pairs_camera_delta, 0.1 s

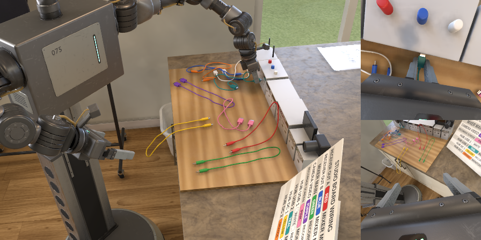R -173 66 1021, 54 16 82, 73 39 -56, 110. L 346 -186 1772, 36 72 59, 8 61 -79, 17. Base. Camera 1028, -6 -79 -62

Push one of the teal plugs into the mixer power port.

R: position x=+0 y=+0 z=+0 | L: position x=+5 y=-1 z=+0 rotation rx=+0.0 ry=+0.1 rz=-0.1 grip=-10 | base forward=+0 left=+0 turn_left=+0.0
